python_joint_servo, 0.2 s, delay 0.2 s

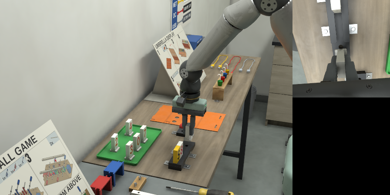R joints -30 30 -34 120 27 38 67, 474 13 67, 0 0 -100, 100 1 0, 13. Torso joints 541. Base. Camera 150 1283 732, 33 -86 -38, -93 -36 0
arm.servo_j([-0.518, 0.523, -0.587, 2.090, 0.471, 0.662, 1.177])
arm.gripper.move(0.013)
torso.move(0.541)
base.move(0.000, 0.000, 0.000)

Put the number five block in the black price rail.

arm.servo_j([-0.499, 0.558, -0.556, 2.093, 0.504, 0.624, 1.158])
arm.gripper.move(0.000)
